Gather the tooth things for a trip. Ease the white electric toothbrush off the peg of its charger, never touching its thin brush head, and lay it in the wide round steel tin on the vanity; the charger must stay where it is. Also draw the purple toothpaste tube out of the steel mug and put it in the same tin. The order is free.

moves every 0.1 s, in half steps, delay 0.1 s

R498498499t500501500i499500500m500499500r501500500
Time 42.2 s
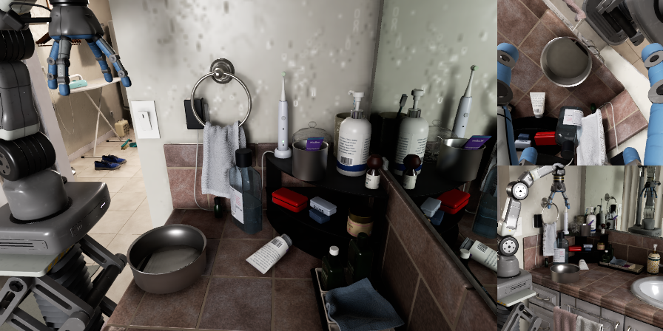C524 R424520398501600500509500600126t500427623i572500623m500572623r428500623e371499422

R509502497497500495500t500512500i488500500m500488500r512500500
R529510494495498490500
R552520493491498483500t500511499i489500499m500489499r511500499
R572528488489498474500t500507499i490500499m500490499r510500499
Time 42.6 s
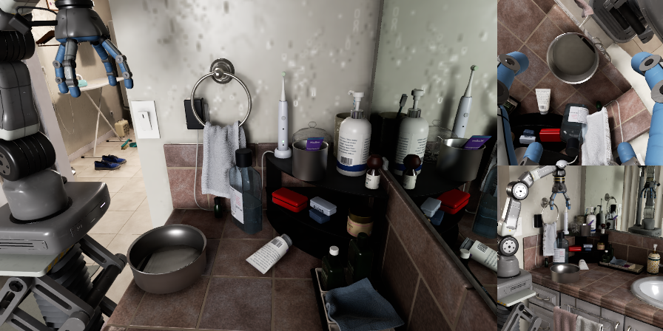C524 R430522397508600496508504600108t500439623i561500624m500561624r439500624e372499423

R585534488486496469500t500506500i489500500m500489500r511500500
R590536492487496467500t500505500i488500500m500488500r512500500
R592536494487498467500t500505500i488500500m500488500r512500500
R591536496489498467500t500507500i488500500m500488500r512500500
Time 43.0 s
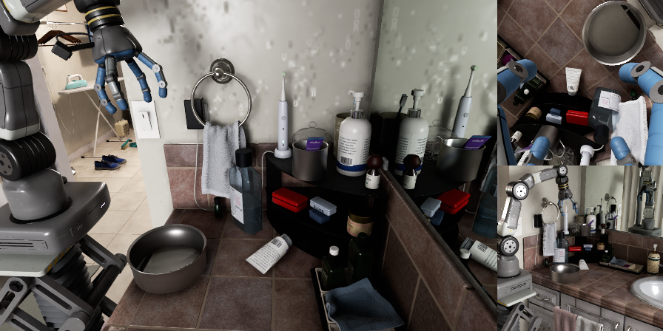C524 R448529395528595488507510599092t500445623i550500623m500550623r450500623e372499424

R588538499489496467500t500508500i488500500m500488500r512500500
R585538503491496466500t500509500i488500500m500488500r512500500
R582536506493496467500t500509500i489500500m500489500r511500500
R579538507493496467500t500509500i495500500m500495500r505500500
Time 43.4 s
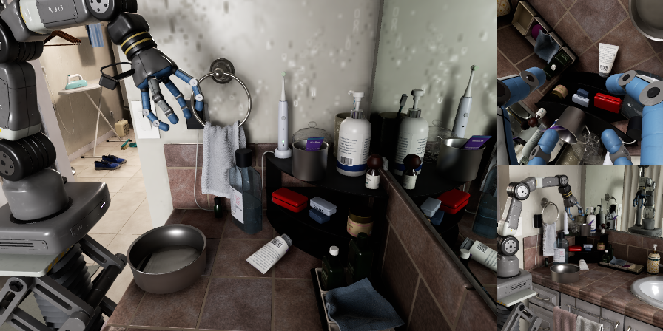C524 R470538396552584482508516598066t500456623i535500623m500535623r465500623e376500424

R574538510493496467500t500512500i495500500m500495500r505500500
R570536511495496467500t500506500i498500500m500498500r502500500
R565534513497496468500t500510498i482500495m500482495r518500495
R561534512497496468500t500505500i499500500m500499500r501500500
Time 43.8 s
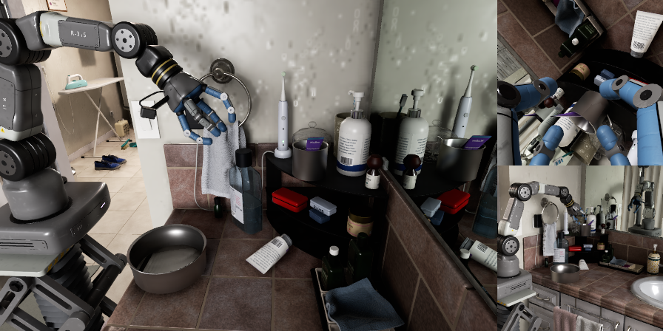C524 R486546398570569481509517598050t500466623i529500623m500529623r471500623e380502424

R559534513498496466500t500512497i485500495m500485495r515500495
R554530514498496466500t500501501i507500502m500507502r493500502
R550528515498496466500
R544526513500496466500
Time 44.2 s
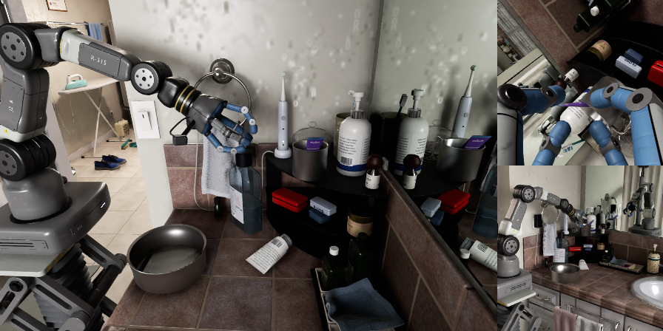C524 R499553402585549483510516598040t500472623i525500622m500525622r475500622e386504424

R540522514500496466500
R536518513502494465500t500499500
R532514512503494463500
R529514509503496463500
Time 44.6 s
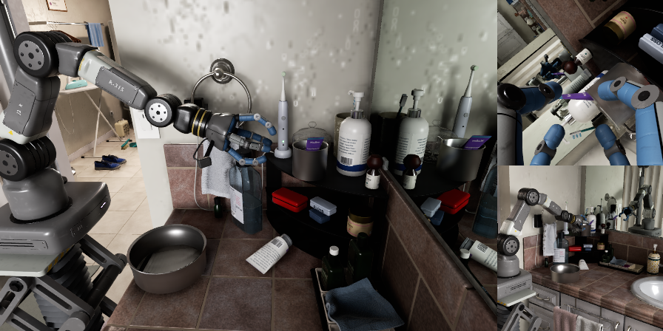C524 R508557405596526487510513599047t500470623i530500623m500530623r470500623e395509423

R523508507501496463500
R518506503502496465500
R512502502502496467500
R506500500502498471500
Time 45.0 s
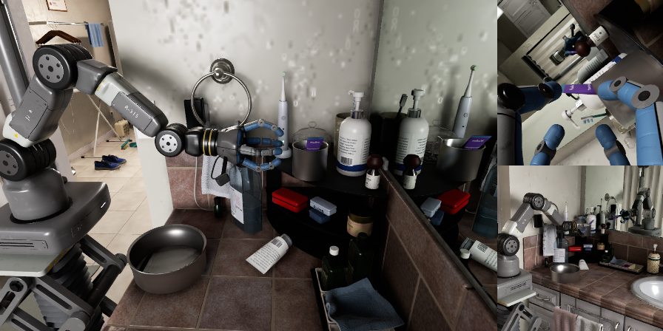C524 R513558406599501490510509599047t500470623i530500623m500530623r470500623e403516422

R502498499502498478500
R501498498501498484500
R501498498499500489500
R498498499499500496500
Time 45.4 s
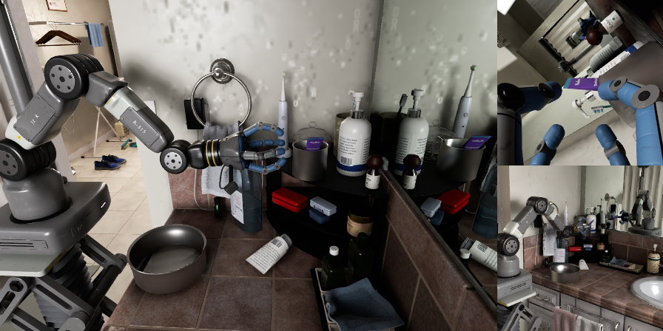C524 R514558406599489490510507599047t500470623i530500623m500530623r470500623e407520421

hold
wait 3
R499496498
R497494497
hold
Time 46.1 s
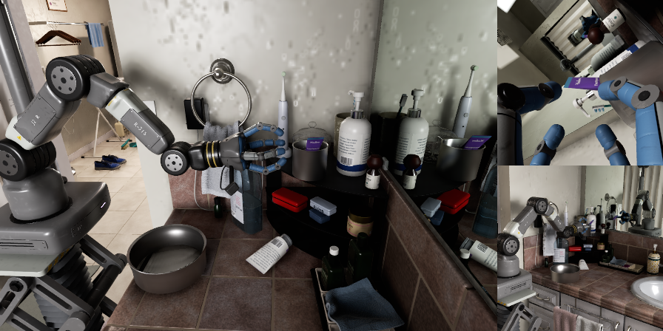C524 R514558406599489491510507599047t500470623i530500623m500530623r470500623e406520421

hold
hold
R519496499i499500500m500499500r501500500
R540494499499502502500t500504499i493500498m500493498r507500498
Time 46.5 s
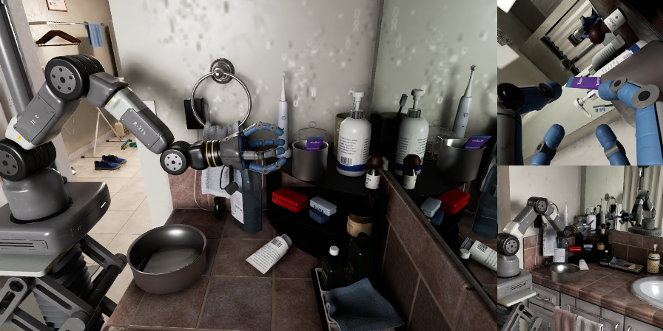C524 R515558406599489491510507599047t500470623i530500623m500530623r470500623e407521421

R547492497t500504500i495500500m500495500r505500500
R545492497499502502500t500504500i495500500m500495500r505500500
R541494496t500504501i497500501m500497501r503500501
R535494494t500504500i496500500m500496500r504500500
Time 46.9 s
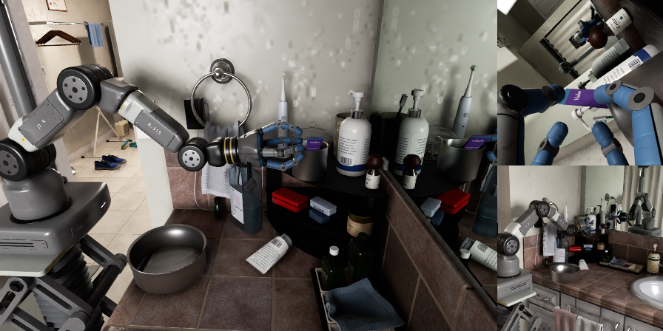C524 R526557405599490489512507599037t500474623i525500623m500525623r475500623e412526421

R528494496t500505500i495500500m500495500r505500500
R522494496t500505500i495500500m500495500r505500500
Rt500505500i495500500m500495500r505500500
R501498498t500505500i495500500m500495500r505500500
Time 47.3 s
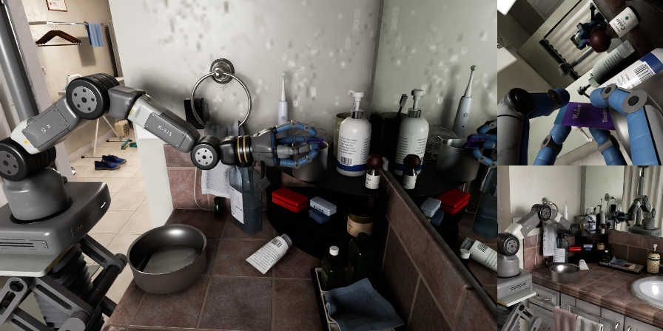C524 R531556405599490489512507599026t500480623i520500623m500520623r480500623e414530421

Rt500505500i495500500m500495500r505500500
Rt500505500i495500500m500495500r505500500
Rt500505500i495500500m500495500r505500500
Rt500505500i495500500m500499500r505500500
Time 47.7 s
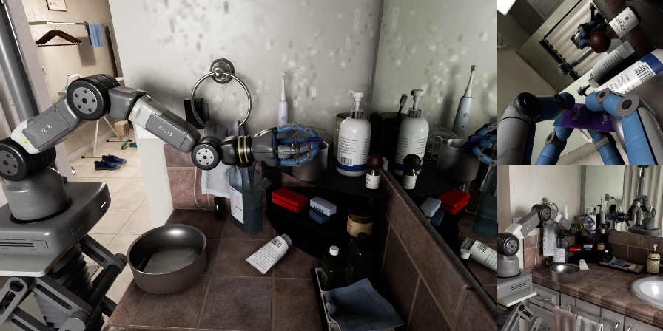C524 R531556405599490489512507599016t500486623i514500623m500515624r486500623e414531421

Rt500505500i495500500r505500500
Rt500505500i494500500r506500500
Rt500505500i499500500r504500500
Rt500501499i497500498m500497498r503500498
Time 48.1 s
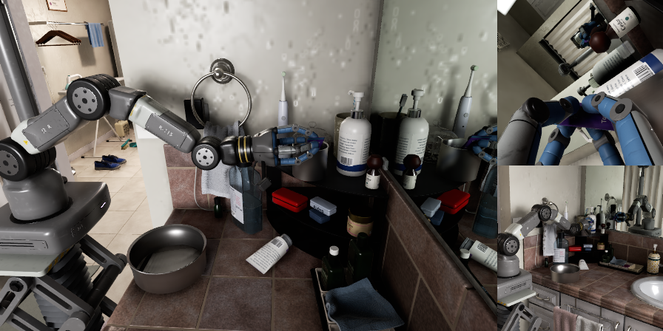C524 R531556405599490489512507599012t500490624i511500625m500515624r489500625e414530421

Rt500504497i491500495m500490496r509500495
R498494499t500508494i485500491m500486493r514500491
R498476493t500510494i483500490m500486493r516500490
R497454489i484500491
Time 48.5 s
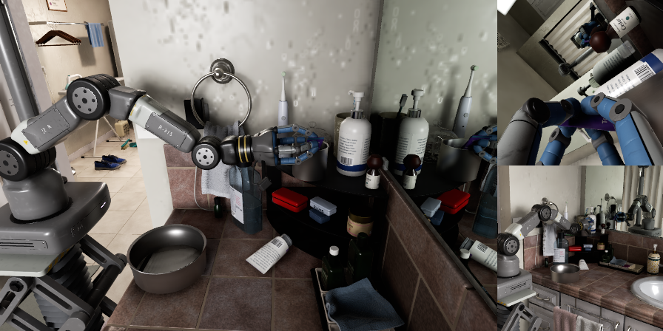C524 R531554405599490489512507599007t500492622i510500623m500512622r491500623e414530420

R498436485
R499426481
R498422479
R498422480498500499500
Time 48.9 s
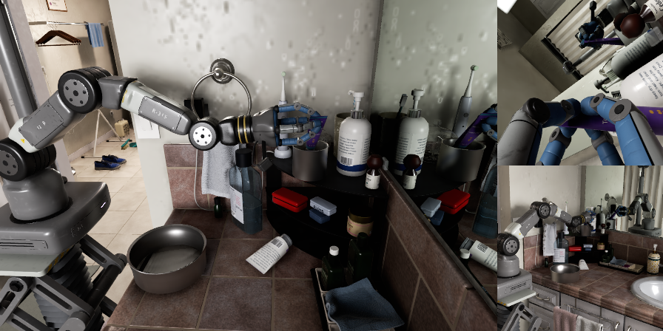C524 R531540401599490489511507599007t500492622i510500623m500512622r491500623e411525419

R492430485490496497500
R485438487482492497500
R476454489475488499500
R471472493470484502500
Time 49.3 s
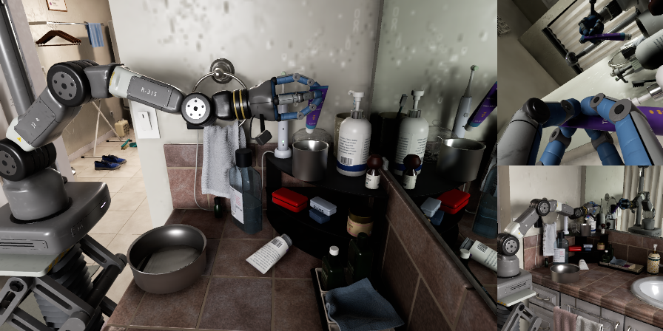C524 R529527399599488496506520598007t500492622i509500623m500512622r491500623e407521417

R466494496469482507500
R461510497471480512500
R458528500474480517500i485499491r515499491
R456542499475482522500i485499491m500489494r515499491
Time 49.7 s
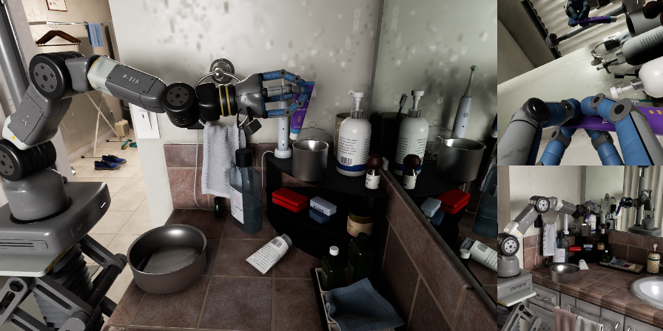C524 R521530398599497511491540591007t500492622i509500623m500512622r491500623e401517414

R452552500478482525500i485499491r515499491
R449560502481482528500i485498491r515498491
R449566503483482528500i485498491r515498491
R446570505484482531500i485498491r515498491
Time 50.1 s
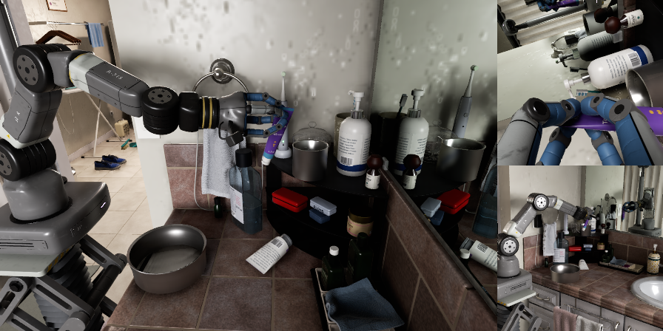C524 R511543399595519523471549582007t500492622i509500623m500512622r491500623e396513412

R444572506488484532500i485498491r515498491
R440574505490484533500i485498491r515498491
R438576506490484533500i485498491r515498491
R435576508490484533500i485498491r515498491
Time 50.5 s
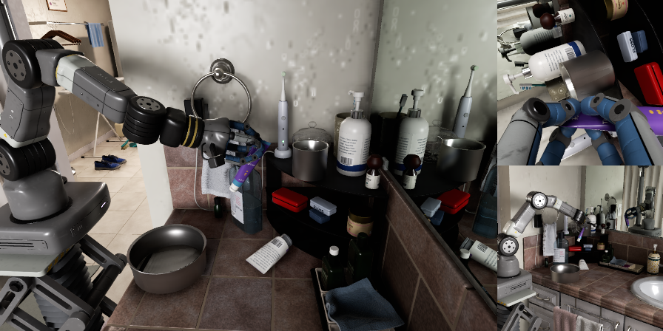C524 R498560400585543531450546573007t500492622i509500623m500512622r491500623e393511411

R433574507490484534500i485498491r515498491
R433572507492484535500i485498491r515498491
R431570506493484536500i485498491r515498491
R429568508494484534500i485498491r515498491
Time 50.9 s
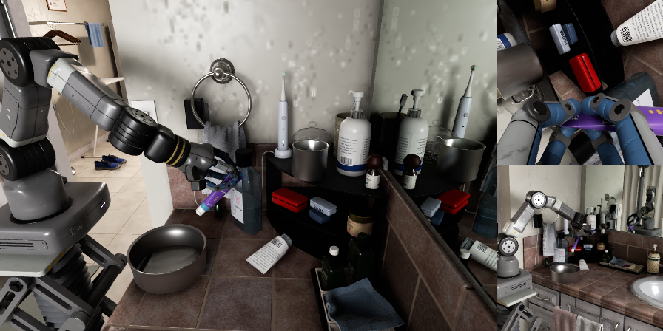C524 R484577402567564537431535563007t500492622i509500623m500512622r491500623e392510410

R429564508492486533500i485497491r515497491
R429562506492486535500i485497491r515497491
R430558504492484535500i485497491m500489495r515497491
R432556505492484533500i485497491r515497491
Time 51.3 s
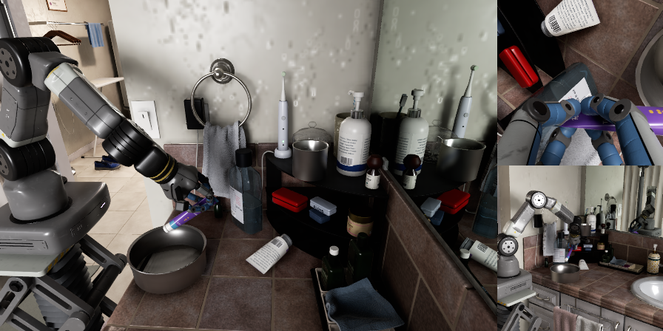C524 R468592403545581538418520554007t500492622i509500623m500512622r491500623e392511410

R441548503491486529500i485497491r515497491
R449538502493488525500i485497491r515497491
R463526499495490517500i485497491r515497491
R475516499497494511500i485497491r515497491
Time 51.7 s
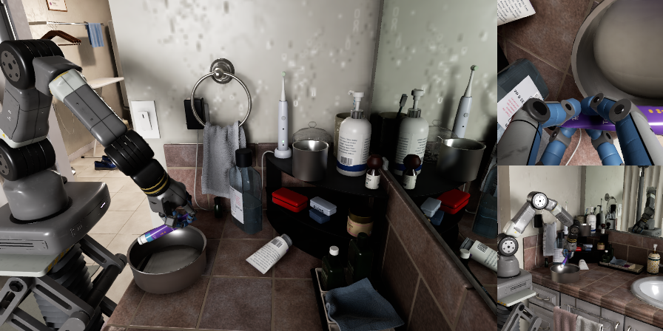C524 R457601404526589537411507545007t500492622i509500623m500512623r491500623e393512409

R486506498i485497491r515497491
R494500500i485497491r515497491
Ri485497491r515497491
Ri485497491r515497491
R500500500499498502500t500508496i486497492m500490495r514497492
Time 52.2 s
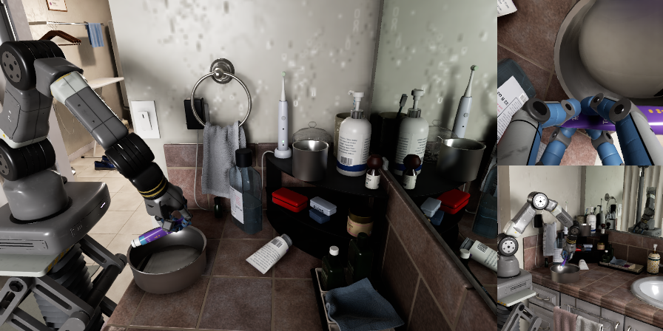C524 R456602403523590537411505544007t500492622i509500623m500512623r491500623e394512409

R499516502498496506500t500507496i487497493m500492496r513497493
R498536506496494507500i487497493r512497493
R498550506496496505500t500506497i488497494m500493497r512497494
R499558504497498503500i488497494m500494497r511497494
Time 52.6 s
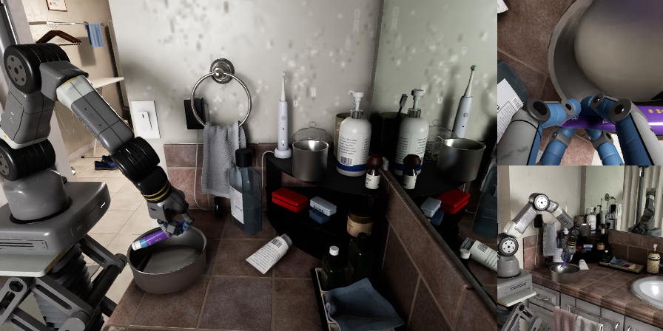C524 R456608404518592536409502541007t500492622i510500623m500512623r491500623e398515409

R498558501499498502500i489497494r511497494
R496552499i489497494r511497494
R496540499i489497494r511497494
R498530501i489497494r511497494
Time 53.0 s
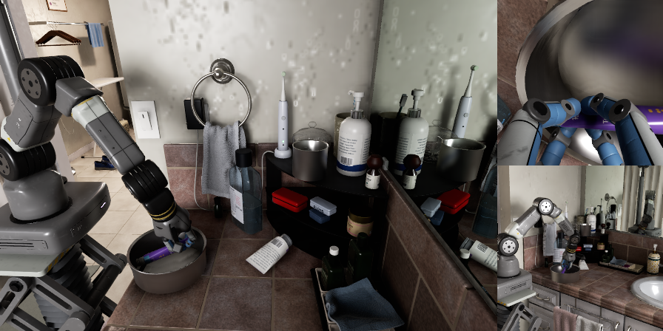C524 R456621405517592535409501540008t500492622i510500623m500513623r490500623e403521406

R499524504t500505497i489497494m500494498r511497494
R499520504t500504498i492497496m500496499r508497496
R499512504t500501500i497499499m500499500r503499499
Rt500499500i501500500m500501500r499500500
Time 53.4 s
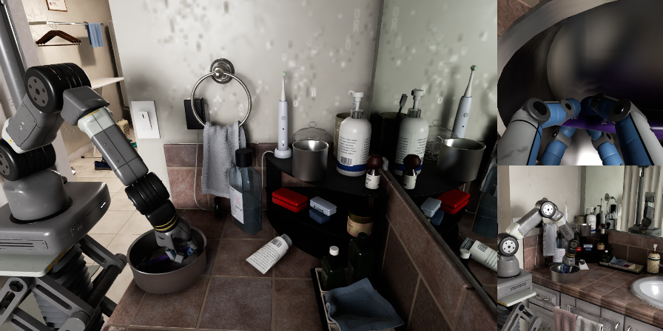C524 R456626405517592535409501540008t500491623i510500623m500513623r490500623e405523406

Rt500497500i503500500m500503500r497500500
Rt500495499i505500499m500505499r495500499
Rt500493499i507500499m500507499r493500499
Rt500494500m500506500
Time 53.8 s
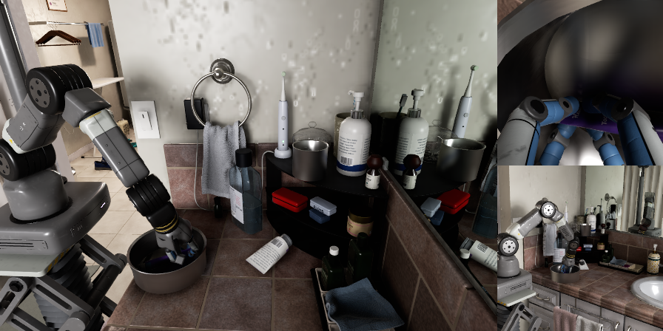C524 R456626406517592535409501540015t500487622i513500623m500516623r487500623e405523406

Rm500501501r497500501
Ri501500501r499500501
hold
Rm500498500
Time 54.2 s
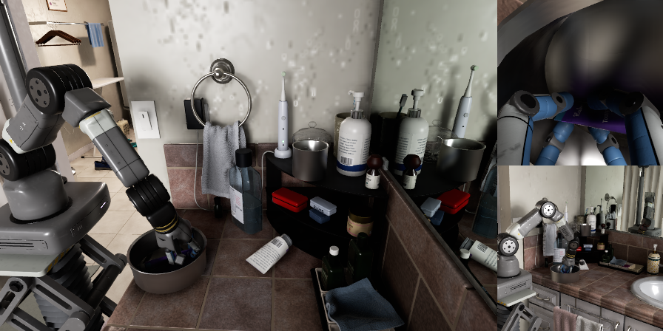C524 R456626406517592535409501541023t500483623i518500623m500518623r483500623e405523406

hold
hold
R493480494t500492501i508500500m500508500r492500500
R489462486m500508500
R486450485
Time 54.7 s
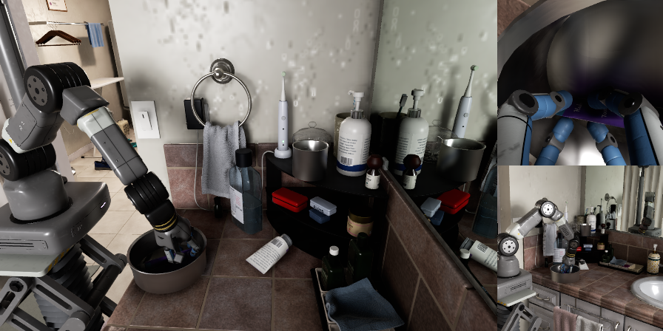C524 R455622404517592535409501541031t500477623i522500623m500522623r479500623e403521406

R489442488
R494426492501500498500
R499412498501500496500t500496500i505500500m500505500r495500500
R503406503503502489500t500484500i516500500m500516500r484500500
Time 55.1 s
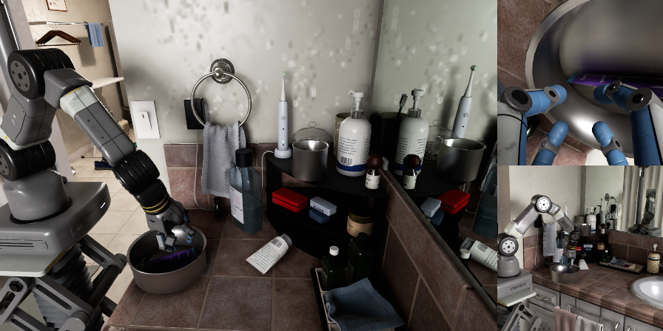C524 R454607402519592535409503541038t500474624i526500624m500526623r474500624e395514408

R508402509508504480500
R515410513511504472500t500489499
R525418516512502468500t500496499
R532424520510500466500
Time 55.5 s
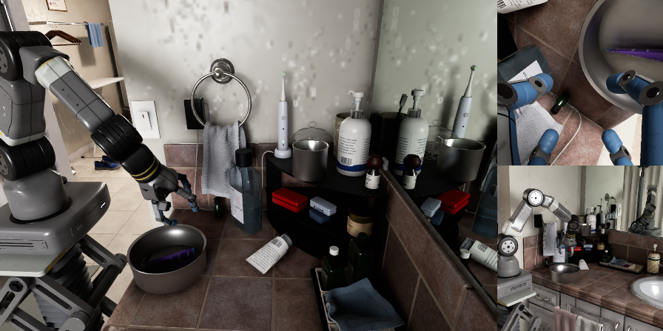C524 R458588405536584541412517544067t500460623i540500624m500540623r460500624e386506412

R539428524510498466500
R544434528510496466500
R550436530510494466500
R555440531510494466500
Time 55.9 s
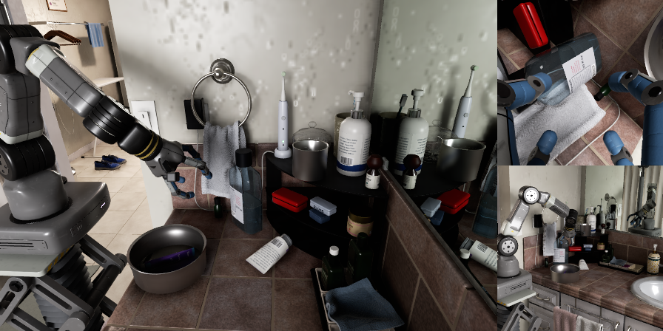C524 R468573411555569547417536543069t500459623i541500624m500541623r459500624e383504415

R559444534510494466500
R561446539510492466500
R561452541510492466500
R564456544512492466500
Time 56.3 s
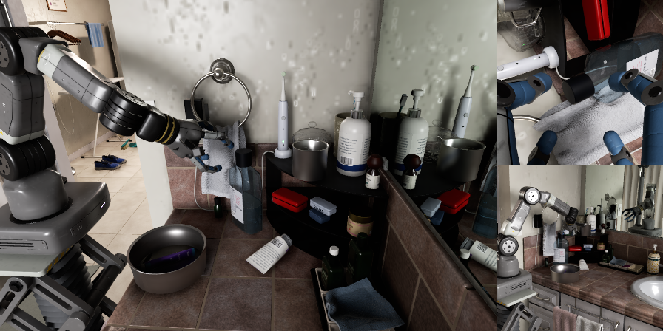C524 R482561420567550555426553542069t500459623i541500624m500541623r459500624e387506415

R569460548512492466500
R570466552512492468500
R567474554514494469500
R560484549512496472500
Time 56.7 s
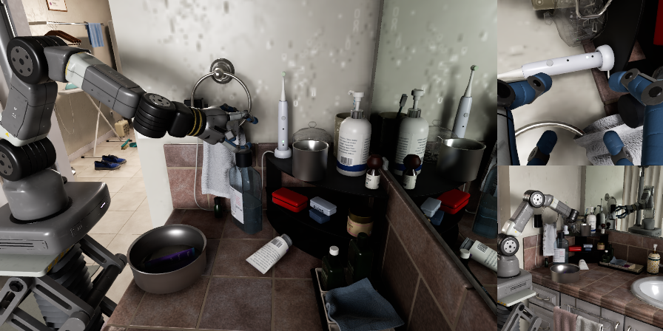C524 R497553432572528563438565543069t500459623i541500624m500541623r459500624e396512416

R550490542511496476500
R536496532510498482500
R523498521508500488500
R509498511
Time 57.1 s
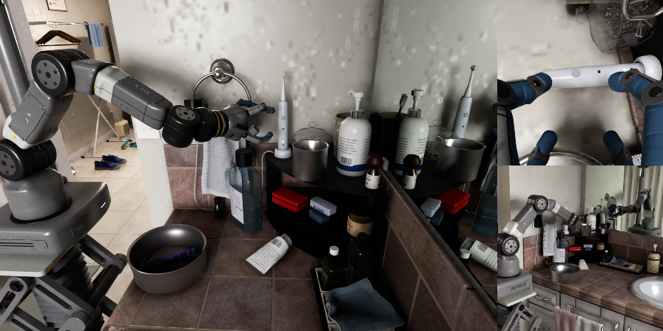C524 R507552439574513566446570547069t500459623i541500624m500541623r459500624e404517417

hold
hold
hold
R514500510
R531500522
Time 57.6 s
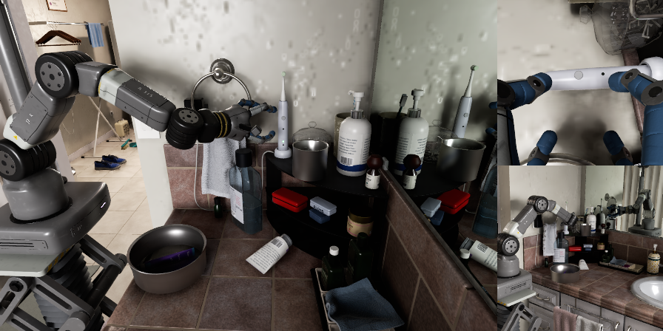C524 R507552440574512566446570547069t500459623i541500624m500541623r459500624e404518418

R538502528
R536502527501500498500t500506500i494500500m500494500r506500500
R530502526t500512500i487500500m500488500r512500500
R524502524t500512500m500488500r513500500
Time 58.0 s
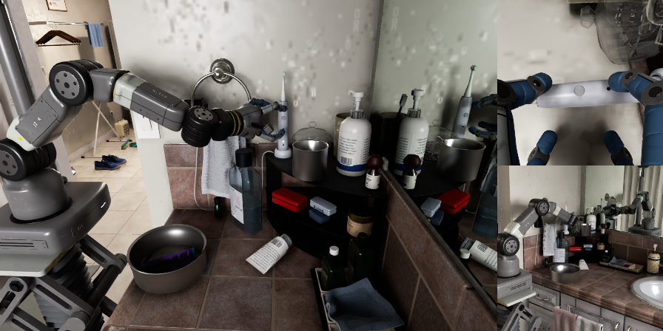C524 R515553446574512566446570547067t500460623i540500624m500540623r460500624e409523420

R521500519t500502500i497500499m500497499r503500499
R518500516t500507498i489500497m500489497r511500497
R508500509t500503500i495500499m500496499r505500499
Rt500510497i486500496m500487496r514500496
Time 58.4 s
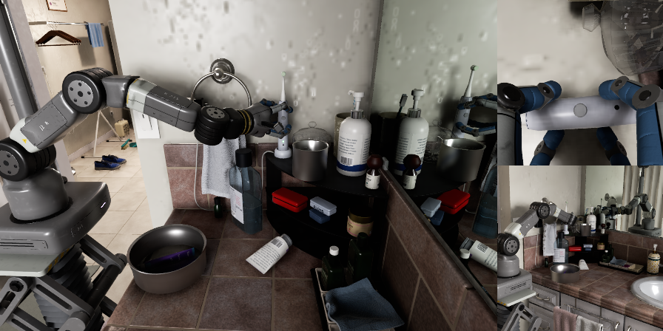C524 R520554451574512566447570547044t500471622i528500622m500529622r472500622e413528422

Rt500513496i481500493m500482493r518500493
Rt500514494i478500490m500479491r521500490
R498496499r519500492
hold
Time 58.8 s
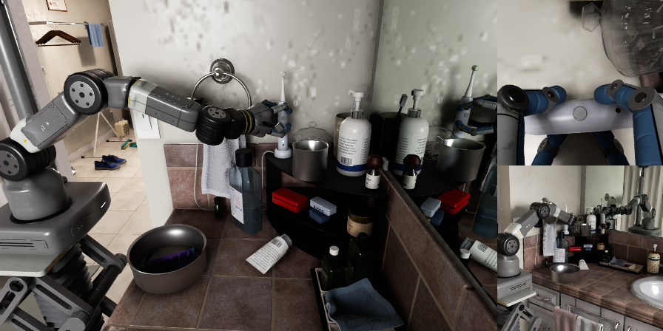C524 R520554451574512566447570547037t500475622i525500622m500525621r476500621e413528422

Ri480500491
hold
hold
R497488497
R497480497
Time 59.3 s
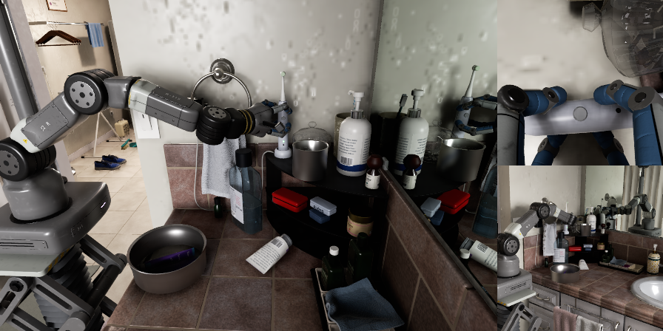C524 R520553451574512566447570547037t500475622i525500622m500525621r476500621e413528422

R495474496
R495470496
R497468497
R499472498
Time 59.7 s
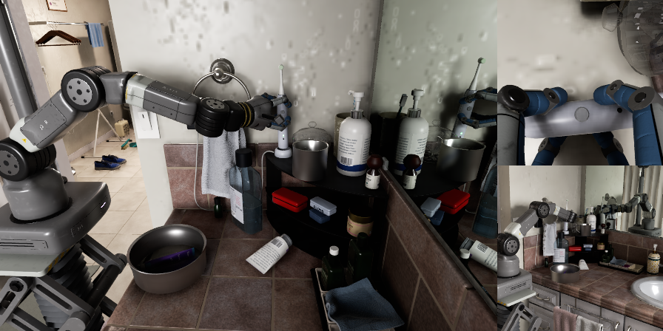C524 R520548451574512566447570547036t500476621i525500622m500525621r477500621e412526422

R498482499
R496490499
hold
hold
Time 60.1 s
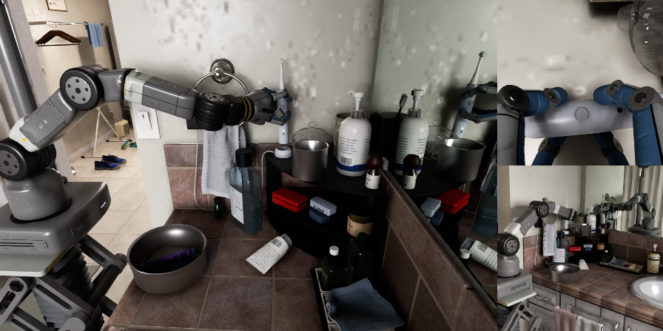C524 R520546451574512566447570547036t500476621i525500622m500525621r477500621e411525422

R486496485492502500500
R474494469483504501500
R460496452474504503500
R449500441468504503500
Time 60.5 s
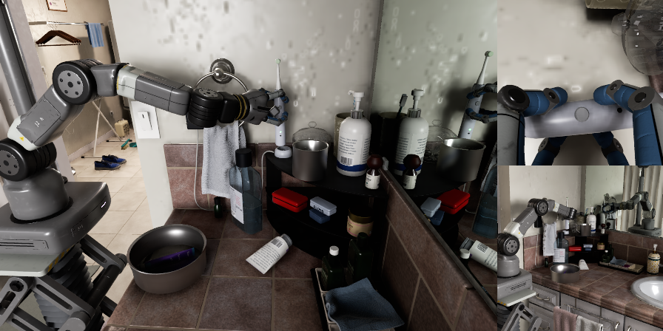C524 R515546445575520563447575540036t500476621i525500622m500525621r477500621e407520421

R444508437465504504500
R442514437463502506500i480501492m501481492r517501493
R443522439462500507500i480501491m501481492r517501493
R443528441464500508500i480501491m501481492r517501493
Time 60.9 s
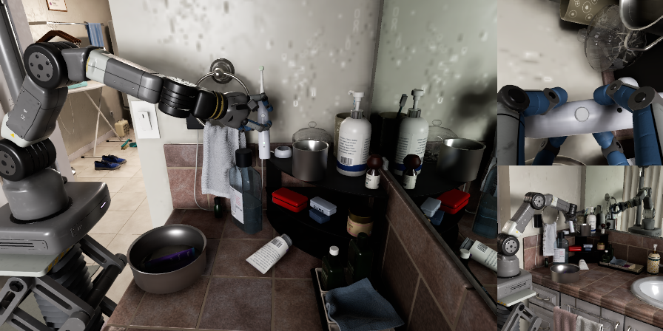C524 R504550431576538553445581520035t500476621i525500622m500525622r477500621e397511418

R442534443464498508500i480501492m502481492r517501493
R441540445464496510500i480501492m502481492r517501493
R441544447465496512500i480501492m502481492r517501493
R440548451464494514500i480501491m502481491r517501493
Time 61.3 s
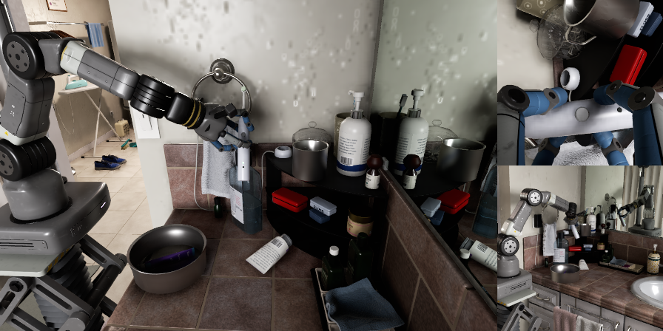C524 R491559419571556542439579497035t500476621i525500622m500525622r477500621e389507417

R439552454466490515500i480501491m502481491r517501493
R437556458468488517500i480501491m502481491r517501493
R435560466470488518500t500510496i480501491m502481491r517501493
R433560472471486519500i480501491m502481491r517501493
